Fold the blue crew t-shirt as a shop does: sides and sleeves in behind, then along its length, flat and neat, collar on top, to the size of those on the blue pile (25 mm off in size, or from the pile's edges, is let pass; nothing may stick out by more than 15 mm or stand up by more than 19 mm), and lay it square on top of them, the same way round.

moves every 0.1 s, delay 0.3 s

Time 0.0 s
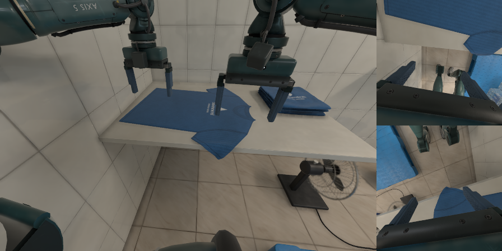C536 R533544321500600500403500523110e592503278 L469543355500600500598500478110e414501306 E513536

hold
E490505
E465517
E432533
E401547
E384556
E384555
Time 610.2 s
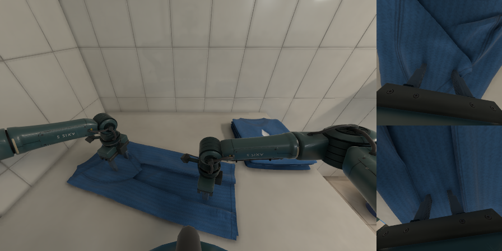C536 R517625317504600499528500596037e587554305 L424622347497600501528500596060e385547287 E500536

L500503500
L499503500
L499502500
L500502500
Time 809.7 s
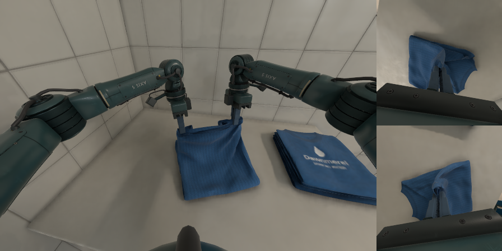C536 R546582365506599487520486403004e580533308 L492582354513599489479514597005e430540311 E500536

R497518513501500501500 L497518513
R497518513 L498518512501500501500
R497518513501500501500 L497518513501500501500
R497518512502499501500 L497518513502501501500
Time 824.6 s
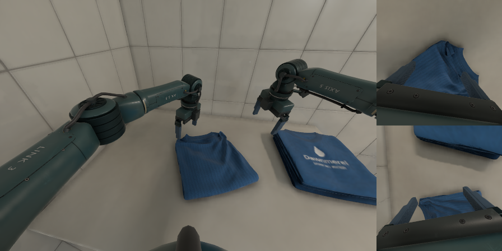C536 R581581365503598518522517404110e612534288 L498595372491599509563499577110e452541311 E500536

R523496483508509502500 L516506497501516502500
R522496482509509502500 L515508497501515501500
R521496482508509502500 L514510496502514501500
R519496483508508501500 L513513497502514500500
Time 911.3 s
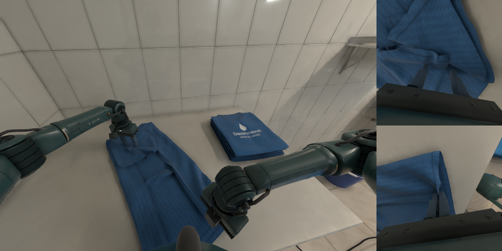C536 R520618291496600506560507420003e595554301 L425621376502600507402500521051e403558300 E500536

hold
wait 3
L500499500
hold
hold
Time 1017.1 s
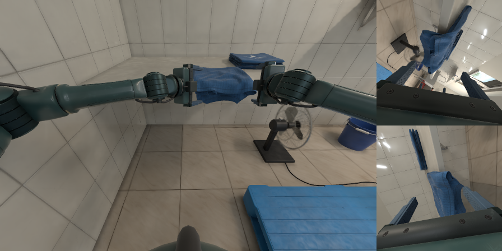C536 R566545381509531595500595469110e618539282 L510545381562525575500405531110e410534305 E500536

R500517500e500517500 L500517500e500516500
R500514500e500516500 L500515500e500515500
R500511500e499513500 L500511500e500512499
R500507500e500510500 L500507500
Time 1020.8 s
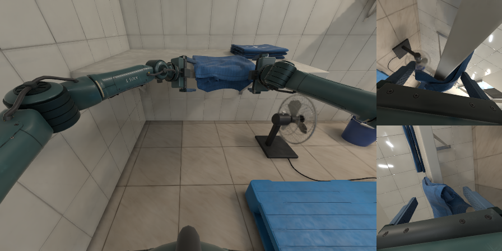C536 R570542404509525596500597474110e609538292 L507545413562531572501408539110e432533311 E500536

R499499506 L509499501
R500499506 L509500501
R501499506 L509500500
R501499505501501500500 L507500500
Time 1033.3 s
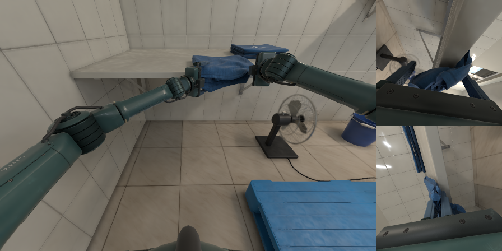C536 R570539406509529595500596471009e607536293 L519545411559504580500400505110e436550312 E500536

L499496498499500500497
L499495497
L500496496
L500495496499500500500
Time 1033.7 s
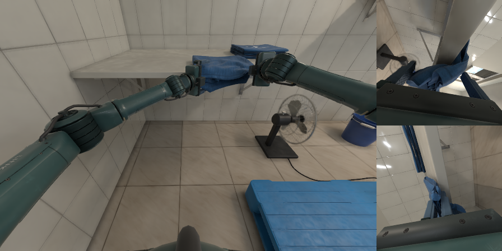C536 R570539406509529595500596471009e607536293 L519543410559506580500400507107e435548312 E500536

L499496496499500500495
L499495495
L499496495499500500496
L499495496
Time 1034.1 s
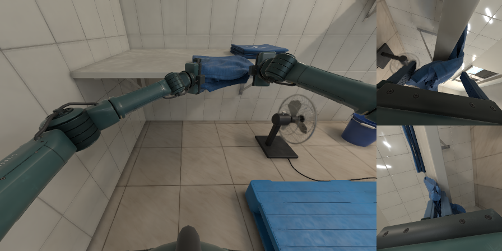C536 R570539406509529595500596471009e607536293 L519541408559506580500400508102e433547312 E500536

L500495496499500500495
L500495496
L499495496499500500495
L498496497
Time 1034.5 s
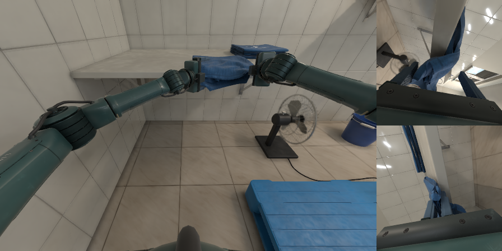C536 R570540406509529595500596471009e608536293 L518539406559507580500400509093e431546311 E500536

L499496497500500500495
L500496498499500500500
L500495499499500500495
L500496500499500500500
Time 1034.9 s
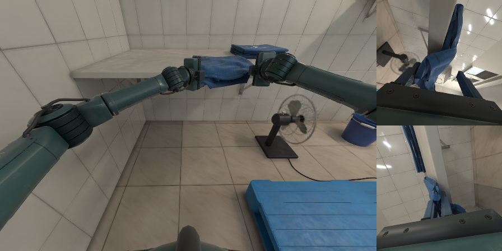C536 R570540406509529595500596471009e608536293 L518537404559508580500400510083e430545311 E500536

L500497501499500500495
L500497501498500500500
L501498500498500500495
L501498501
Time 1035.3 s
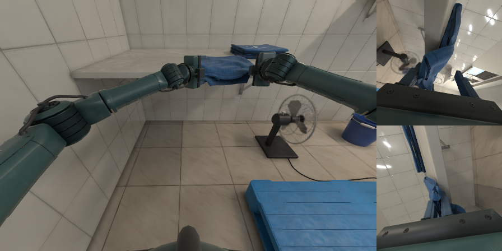C536 R570539406509529595500596471009e608536293 L518535404559509580500401511073e429542311 E500536

L500499501499500500500
L500499500
hold
hold
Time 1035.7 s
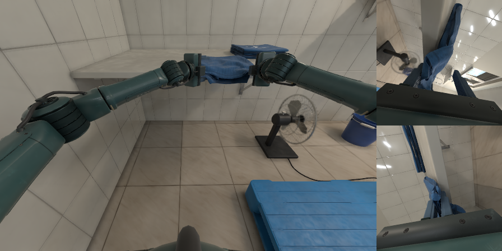C536 R570539406509529595500596471009e607536293 L518534404559511580500401514068e430540311 E500536

L500500500500500500497
hold
hold
hold
hold
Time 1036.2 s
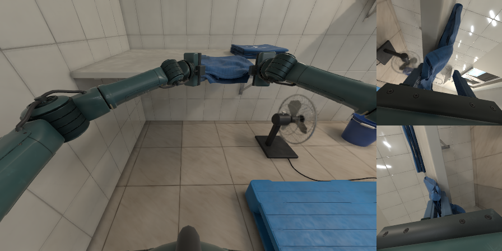C536 R570539406509529595500596471009e608536293 L518534404559511580500401514065e430540311 E500536

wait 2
L500500502496501501500
L500500504492501501500
L500499505489500501500
L499502505487499501495
L500501505487500500500
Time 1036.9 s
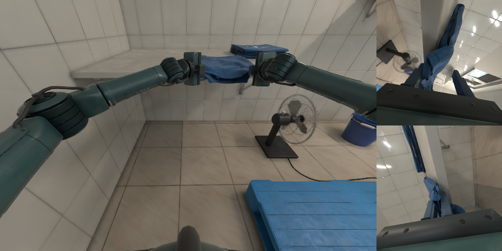C536 R570539406509529595500596471009e607536293 L518533405560516579501402520065e431535311 E500536

L500503505487500500495
L500504503489500500500
L500504500491500500495
L500505499494500500500
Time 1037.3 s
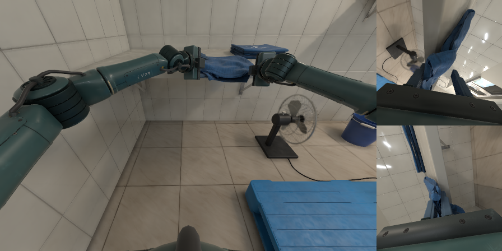C536 R570540406509529595500596471009e607536293 L518534407559531574501408538055e436530311 E500536

L500504499497500500495
L500505499
L500504498500500500495
L500504498502500500500
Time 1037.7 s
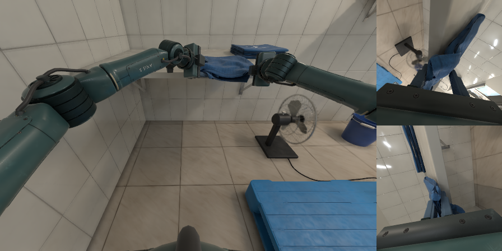C536 R570539406509529595500596471009e607536293 L518536407559538571501412547046e438530311 E500536

L500504498504500500495
L500504498506500500500
L500503497507500500495
L500503498507500500500
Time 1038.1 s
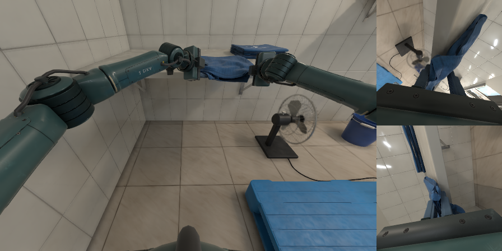C536 R570540406509529595500596471009e608536293 L518538406559536572501410544036e436530311 E500536

L500502498506500500495
L500502499505500500500e495499499
L500501499504500500495
L501500499503500500500
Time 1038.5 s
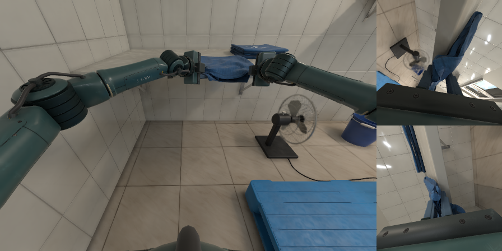C536 R570540406509529595500596471009e607536293 L518539405559529575501406535026e432531311 E500536

L500501500501500500495
hold
L500500501500500500495
hold
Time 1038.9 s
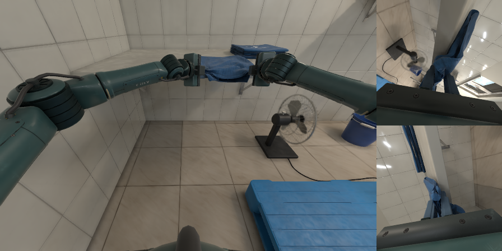C536 R570539406509529595500596471009e608536293 L518539404559525576501405531017e431531311 E500536

L500501501500500500496
hold
L500502501499500500496
hold
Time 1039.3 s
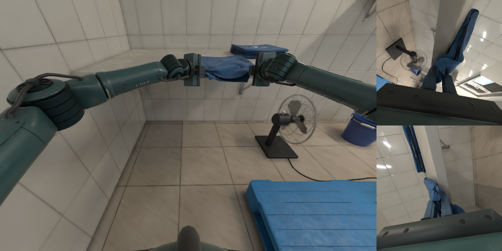C536 R570539406509529595500596471009e608536293 L518539405560525576501405530013e431531311 E500536

L500502501500500500497
L500502501500500500505
hold
hold
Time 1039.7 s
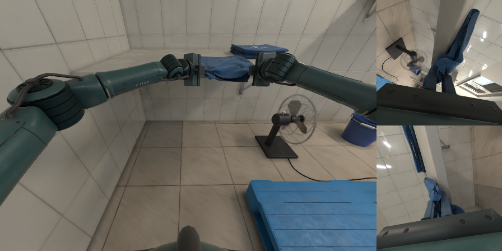C536 R570539406509529595500596471009e608536293 L518539405560525576501405531012e431531311 E500536

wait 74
R500501500 L500500501
R501499500 L499498501
R501496500 L499496501
R501494500 L499495501
R500493500 L500494501
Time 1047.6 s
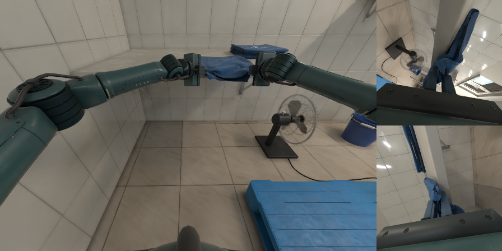C536 R570539406509529595500596471009e607535293 L518538405560525576500405531012e431531311 E500536

R500492500 L500493501500499500505
R501492500499500499500 L500492501
R501491501 L500491501
R500491501 L499491501
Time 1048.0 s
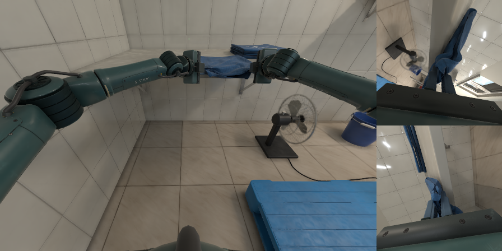C536 R570536405509529595499596470009e607534293 L517536405559525576500405531011e432530311 E500536

R501490501499501500500 L499490501
R501490501 L500490502499500500500
R500490501499500500500 L500490502
R500490501 L499491502499500500500
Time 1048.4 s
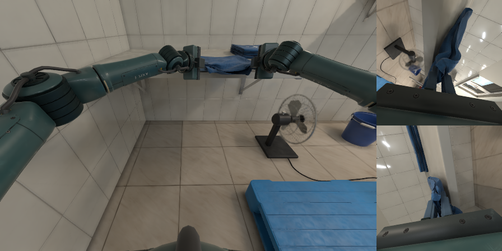C536 R571532406510531595500595469009e606532294 L517532405559525577500405531011e432528310 E500536

R500489502499500500500e497490500 L499491503499500500500
R500491502498500500500e496490501 L500491503499500500500
R501491502 L500491503499500500500
R501492502498500500500 L500491503498500500500
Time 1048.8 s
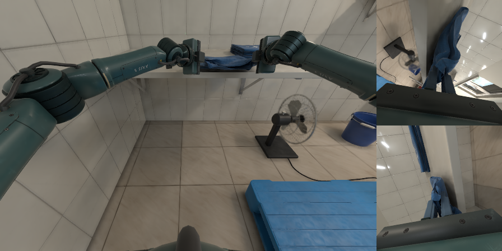C536 R571528406509532594500595467009e605529294 L517528406559527576500406533011e435526310 E500536

R500492502 L499493503
R500492502499501500500 L500493502499499500500
R501494502499501500500 L500495502
R500497501499500500500 L500497501499500500500
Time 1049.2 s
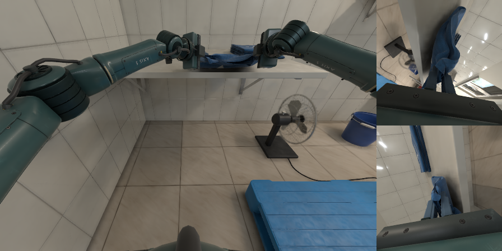C536 R571524407509535593500594465009e603527295 L517524408560528575500406535011e437525310 E500536

hold
hold
L500500500
hold
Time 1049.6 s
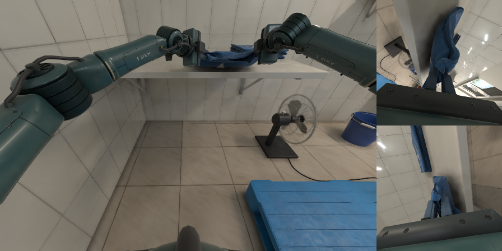C536 R571523408510536593500593464009e601526296 L517523408559529575500407536011e439525310 E500536

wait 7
R500498500 L500498500
R500495499e500495499 L500495500e500494500
R500491499e501491499 L500491500e499489500
R501487500e501487500 L499488500e499487500
R501485500e500485500 L499486500e499485500
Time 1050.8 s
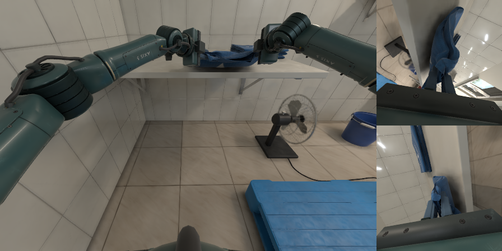C536 R571522408510536593500593464009e601525296 L517522408559529575500407536011e439524310 E500536

R500482500e500481500 L500482500e500481500
R499478500e500478500 L500477500e500478500
R500475500e499476500 L500475500e501476500
R500472500e499476500 L500473500e502476499
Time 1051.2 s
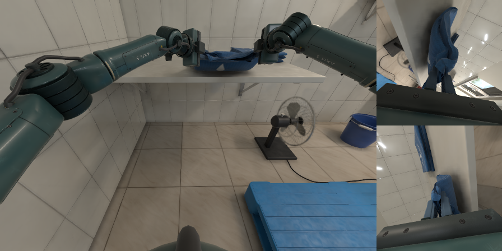C536 R571523408510536593500593464009e602526296 L517522408559529575500407536011e439524310 E500536

R500474500e499477500 L500474500e501477499
R500478499e500478500 L500478500e500478500
R501479500e501478500 L500478500e499478500
R501478500e500478500 L499478500e499478500
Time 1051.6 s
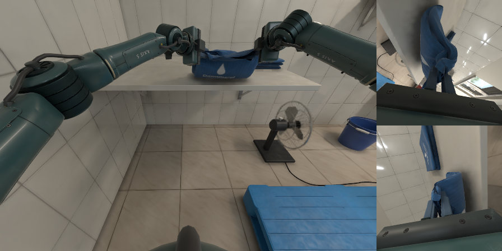C536 R571521408510536593500593464009e601525296 L517521408559529575500407536011e440524310 E500536

R500478500e500479500 L499478500e499478500
R499478500e500478500 L500478500e500478500
R500478500e500478500 L500478500e500478500
R500477500e500478500 L500478500e500478500
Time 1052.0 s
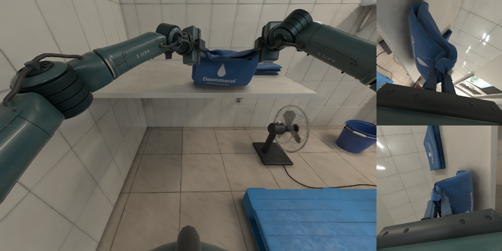C536 R571521408510536593500593464009e601525296 L517521408559529575500407536011e439524310 E500536

R500477500e500478500 L500477500e500477500
R500477499e500477500 L500477500e500477500
R500477499e500477499 L499477500e500477500
R501480500e501480499 L499480500e499480500
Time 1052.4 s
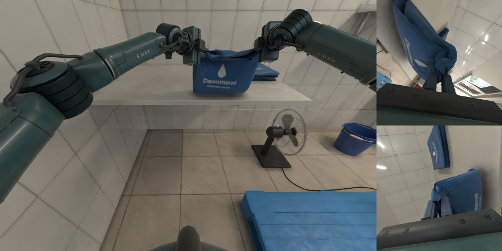C536 R571521408510536593500593464009e601525296 L517521408559529575500407536011e439524310 E500536

R500480500e500480500 L500480500e499480500
R500479500e500479500 L500479500e500478500
R500478500e500479500 L500478499e500479500
R500479500e500479500 L500479500e500480500
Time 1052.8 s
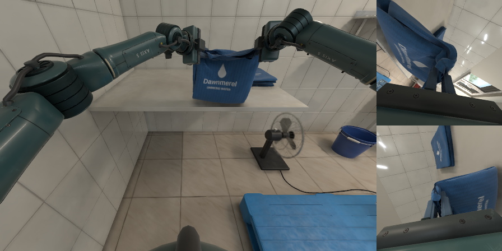C536 R571521408510536593500593464009e601525296 L517521408559529575500407536011e439524310 E500536

R500479500e500479500 L500479500e500479500
R500480500e500480500 L500480500e500479500
R500480500e500480500 L499480500e499479500
R500479500e500479500 L499478500e500479500
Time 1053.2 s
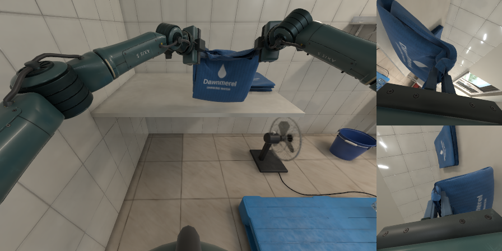C536 R571521408510536593500593464009e601525296 L517521408559529575500407536011e439524310 E500536

R500480500e501480499 L500479500e500480500
R500478499e500479500 L500479500e500479500
R501478500e500479500 L500479500e500479500
R500479500e500479500 L500479500e500479500
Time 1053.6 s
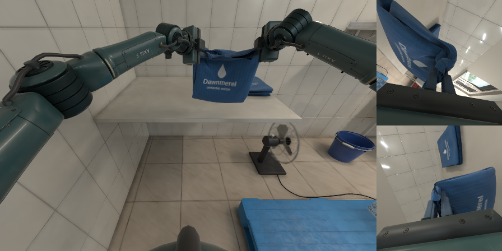C536 R571521408510536593500593464009e601525296 L517521408559529575500407536011e439524310 E500536

R500480500e501479500 L500479500e500479500
R500479500e501478500 L500479500e499478500
R501479500e501478499 L499480499e499478500
R500482499e501481499 L499482500e499481500
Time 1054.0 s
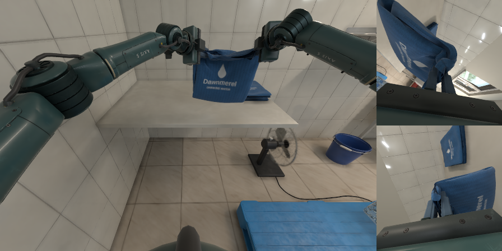C536 R571521408510536593500593464009e601525296 L517521408559529575500407536011e439524310 E500536

R500486500e502484500 L500485500e498483501
R500490500e501488500 L501490500e499487500
R500494500e500493500 L500494500
hold
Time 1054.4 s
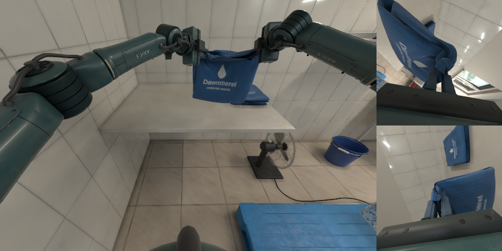C536 R571522408510536593500593464009e601526296 L517522408559529575500407536011e439524310 E500536

R500498500
hold
hold
hold
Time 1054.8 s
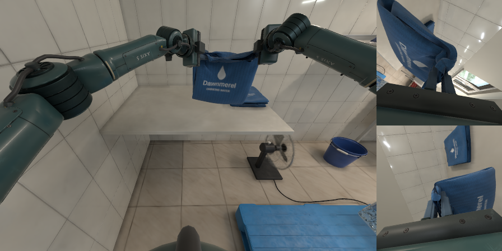C536 R571523408510536593500593464009e602526296 L517523408559529575500407536011e439524310 E500536

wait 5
R501500499 L500500498
R501500498 L501500497
R502500496 L501500496
R503500495499499500500 L502500495499499500500
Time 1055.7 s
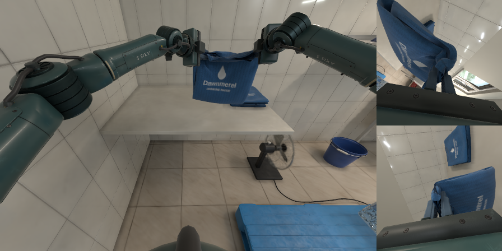C536 R571523408510536593500593464009e602526295 L517523408559529575500407536011e439524310 E500536

R504501494 L503500493
R504501493499499500500 L503501491
R504501493 L503501490499499500500
R505501492499499499500 L504501490
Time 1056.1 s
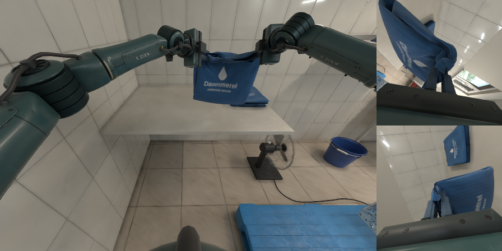C536 R572523406509537592500593463009e604526294 L518523406559530575500407537011e437523309 E500536

R506501490499499499500 L505501488499499500500
R506501489499499500500 L506502487498499500500
R506501489498499500500 L506502486498499500500
R506502489498498500500 L506502485498499500500
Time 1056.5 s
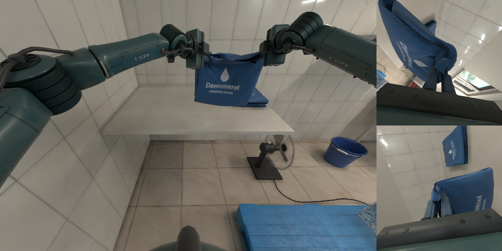C536 R574524402508538592501592461009e607526291 L520524401558531576499408538011e435520309 E500536

R507502488498498500500 L506502485498498500500
R508502487498499500500 L507502484
R508502486498499500500 L507502483498499500500
R508503486498498499500 L507502483498498499500
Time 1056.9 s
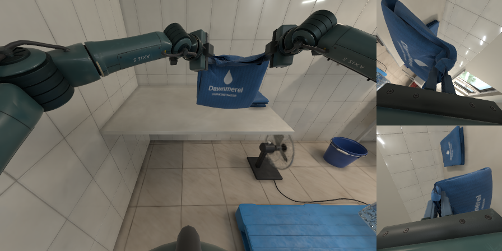C536 R577525397505541591502591459009e611527287 L523525395556533576498409541011e433518308 E500536

R508503486498498499500 L508502482498498499500
R509502485498498500500 L508503481498498500500
R509502485498498500500 L508503481498498500500
R509503485498498500500 L509503480497499500500
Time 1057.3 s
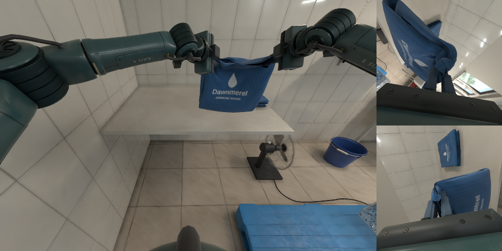C536 R580526391504543590504590457009e616528283 L526526387554534577496410543011e432516307 E500536

R509503484497498499500 L509503480497499500500
R509503484497498499500e510499484 L508503480498498500500
R509503484498498500500 L508503480498498500500
R509503484498499500500 L509502480498498500500
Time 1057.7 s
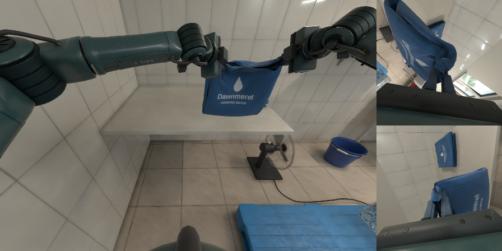C536 R584527384501547589506588454009e620530277 L530527379553537576495412546011e433515306 E500536

R509503484497498499500 L509503480497498500500
R509503484497498499500 L509503479497498500500
R509503484498498500500 L509503479498498499500
R509503484498498500500 L509503480498498499500
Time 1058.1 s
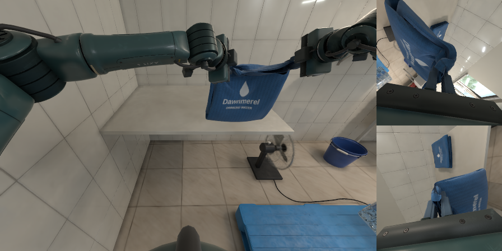C536 R588529377499549587507587451009e624530270 L534529370550540577493413549011e435513306 E500536

R509503484497498500500 L508503481497498500500e507492497
R509503484497498500500 L508503481
R509502485498498499500 L508503481498498500500
R509503485498499499500 L509503481498498500500
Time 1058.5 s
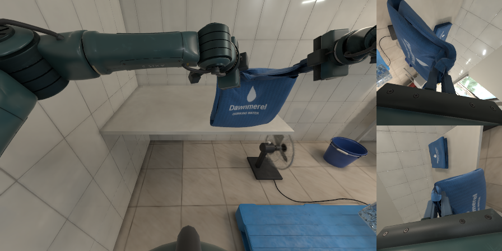C536 R592530370496552585509585448009e628532264 L538530361549542577491415552011e438511305 E500536

R508503485498499500500 L509502481498498500500
R508502486498498500500 L508502482497498500500
R507502487498498499500 L507503483
R507503487498498499500 L507503484498499499500
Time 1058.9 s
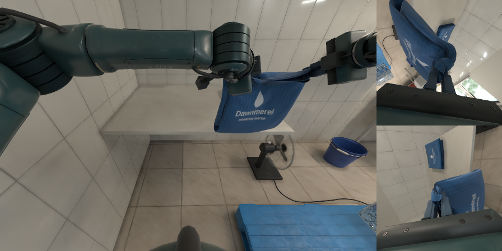C536 R596531363494555583511583446009e630534258 L542532353547544577490416554011e441509305 E500536

R507503488498499500500 L507502484498499499500
R507502488498499500500 L506502485498498500500
R506502489498498499500 L506502486
R506502489498499500500 L506502487499499500505
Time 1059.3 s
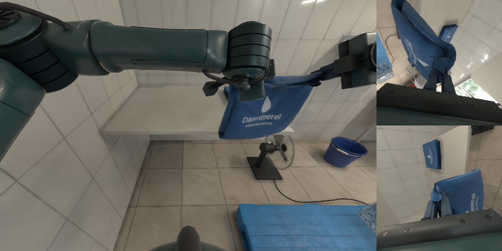C536 R599533357492557582512582444009e632536253 L545533346546546576488418557011e445508304 E500536

R505502490498499500500 L505502488498499500500
R505501491 L504501489
R505501493499499499500 L504501490499499500500
R504501493 L504501491499499500500
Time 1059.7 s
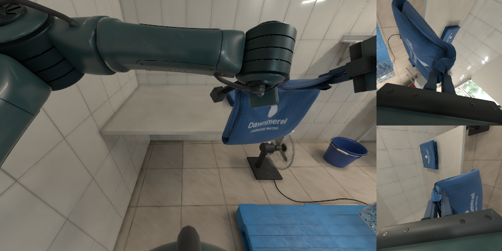C536 R601534352490559580514580442009e632537249 L547534340544548576487420558011e449507303 E500536

R503501494499499500500 L503501493499499500500
R503501495 L502501494499499500500
R503501497499500500500 L502501495
R502501498
